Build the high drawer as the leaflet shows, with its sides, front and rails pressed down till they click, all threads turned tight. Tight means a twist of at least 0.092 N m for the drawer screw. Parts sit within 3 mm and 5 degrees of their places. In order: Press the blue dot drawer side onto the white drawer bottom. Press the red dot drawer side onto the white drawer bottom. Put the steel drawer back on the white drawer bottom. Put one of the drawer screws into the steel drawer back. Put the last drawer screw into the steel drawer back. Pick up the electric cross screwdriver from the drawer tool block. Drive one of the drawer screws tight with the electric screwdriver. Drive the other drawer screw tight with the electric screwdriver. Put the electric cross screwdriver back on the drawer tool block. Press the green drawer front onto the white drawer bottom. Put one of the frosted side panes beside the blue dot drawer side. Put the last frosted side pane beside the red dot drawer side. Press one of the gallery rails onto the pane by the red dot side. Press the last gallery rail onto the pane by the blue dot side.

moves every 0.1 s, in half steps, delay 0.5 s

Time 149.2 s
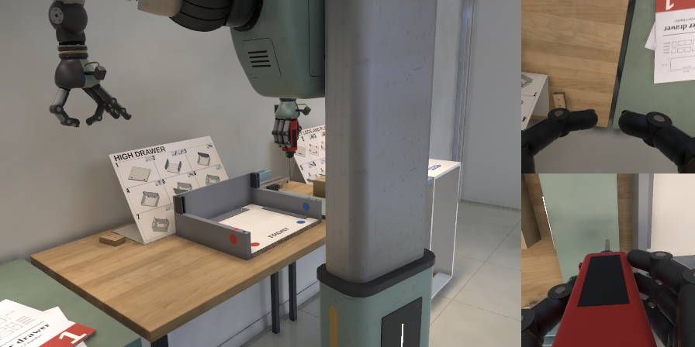C513 R519562636501600500434500425036t500472644i523525646m500526646r477520646e575462601 L402524499500600500437500422016t500518629i523397629m500484630r477397629e397439426

R432542473
R472568486
R495556496
R503524500
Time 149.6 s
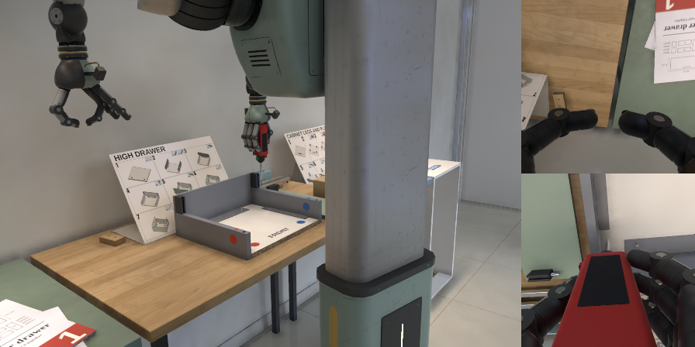C513 R493564627501600500434500425036t500472644i523525646m500526646r477520646e552463598 L401524498500600500437500422016t500518629i523397629m500484630r477397629e397439426

R504504499
hold
R503496498
hold
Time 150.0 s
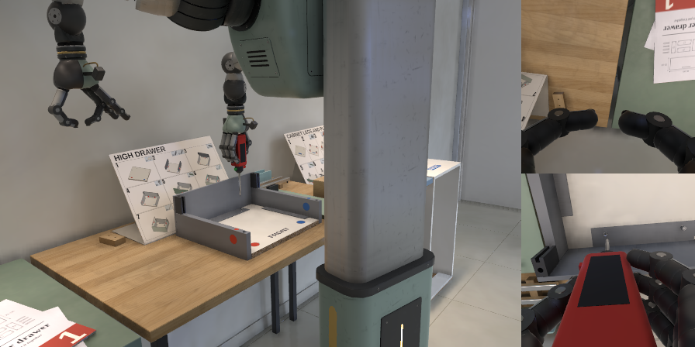C513 R479575621500600499435500424036t500472644i523525646m500526646r477520646e541472594 L401524498500600500437500422016t500518629i523397629m500484630r477397629e397439426

hold
hold
hold
R507496500
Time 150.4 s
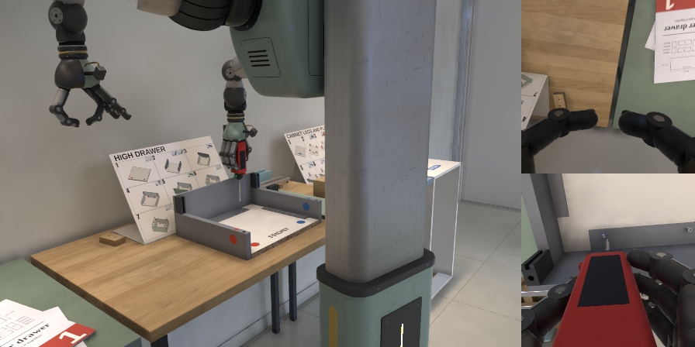C513 R479576622499600500435499424036t500472644i523525646m500526646r477520646e541472594 L401524498500600500437500422016t500518629i523397629m500484630r477397629e397439426

hold
hold
hold
R504506502500500497500
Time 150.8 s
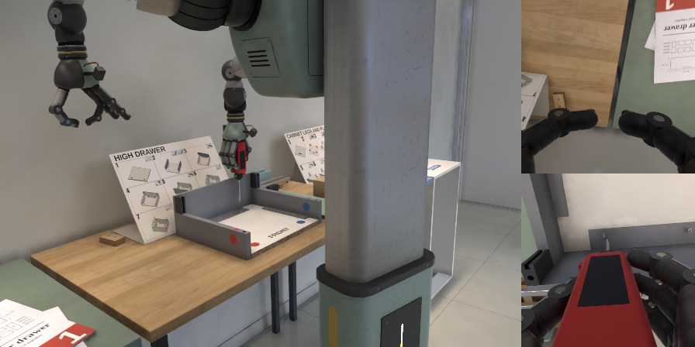C513 R479577622499600500435499424036t500472644i523525646m500526646r477520646e541472594 L401524498500600500437500422016t500518629i523397629m500484630r477397629e397439426

R506516505
R505518504
R504512502
R504504499
hold
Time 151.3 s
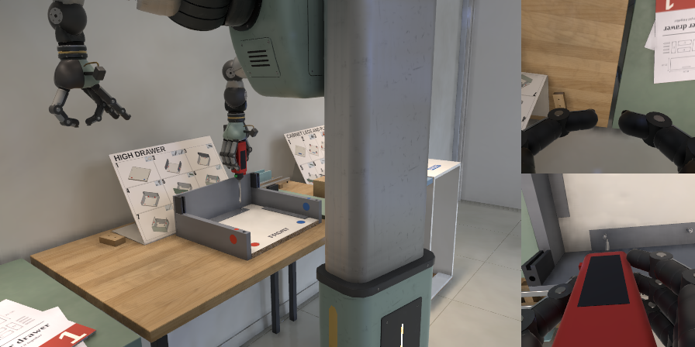C513 R480577622500600500435500424036t500472644i523525646m500526646r477520646e541473593 L401524498500600500437500422016t500518629i523397629m500484630r477397629e397439426

hold
hold
R503498498
R503504498
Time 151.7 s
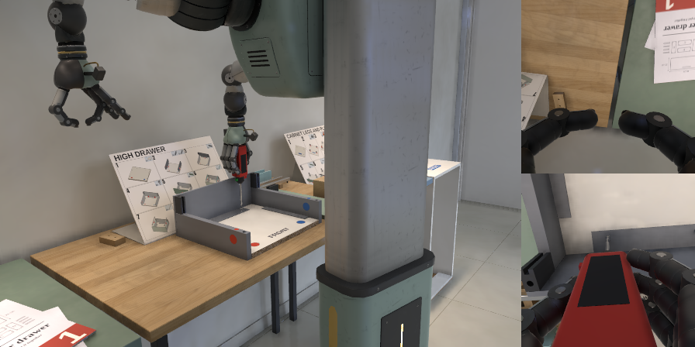C513 R480581623501600500435500424036t500472644i523525646m500526646r477520646e539475592 L401524498500600500437500422016t500518629i523397629m500484630r477397629e397439426

R503510498
R504514499
R504516499
R506514498
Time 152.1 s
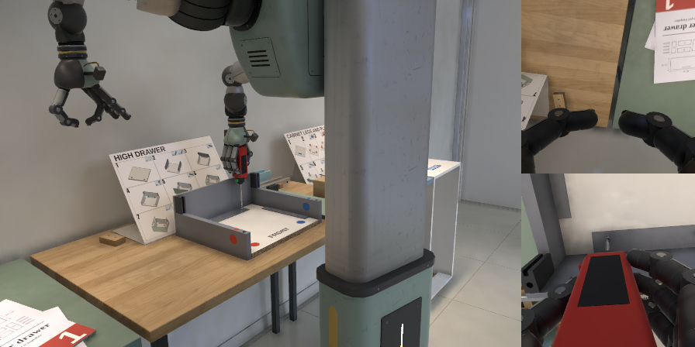C513 R480581623501600500435500424036t500472644i523525646m500526646r477520646e539475592 L401524498500600500437500422016t500518629i523397629m500484630r477397629e397439426

R506510498
R506508498
hold
hold
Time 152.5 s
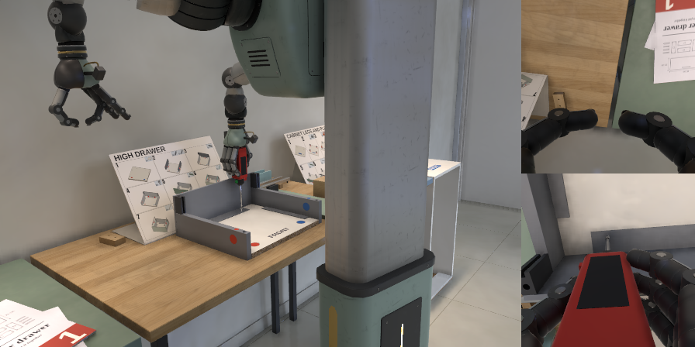C513 R480582623500600500434500424036t500472644i523525646m500526646r477520646e538476592 L401524498500600501437500422016t500518629i523397629m500484630r477397629e397439426

hold
R506506498
hold
hold
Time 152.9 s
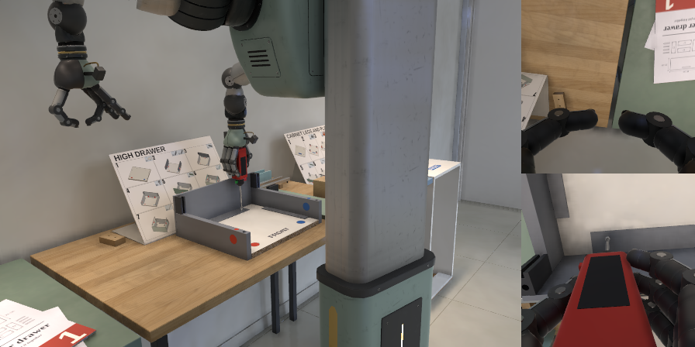C513 R480583623500600500435500424036t500472644i523525646m500526646r477520646e538476592 L401524498500600500437500422016t500518629i523397629m500484630r477397629e397439427

R506506498
hold
R506506498
hold
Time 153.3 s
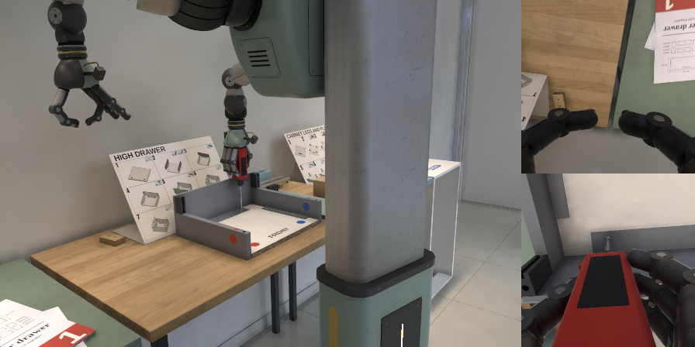C513 R480583623500600500435500424036t500472644i523525646m500526646r477520646e538476592 L401524498500600500437500422016t500518629i523397629m500484630r477397629e397439426

hold
R504508499
hold
hold
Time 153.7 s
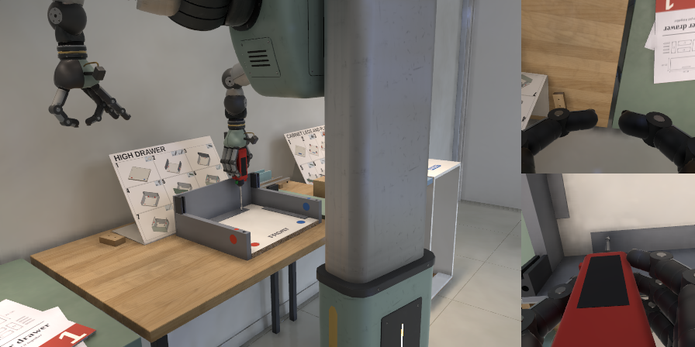C513 R480583623500600500435500424036t500472644i523525646m500526646r477520646e538476592 L401524498500600500437500422016t500518629i523397629m500484630r477397629e397439426

hold
R506506498
hold
R506506498
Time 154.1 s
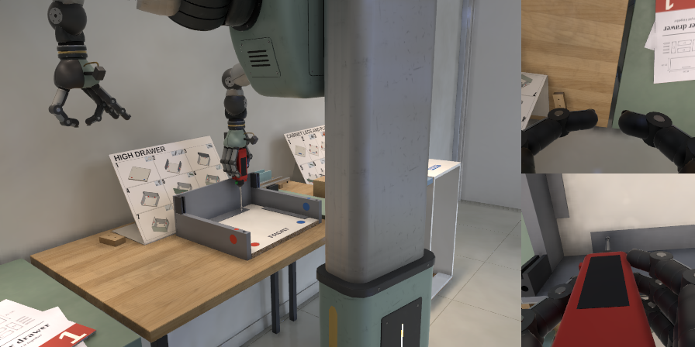C513 R480583623500600500435500424036t500472644i523525646m500526646r477520646e538477592 L401524498500600500437500422016t500518629i523397629m500484630r477397629e397439426

hold
R506506498
hold
R506508498
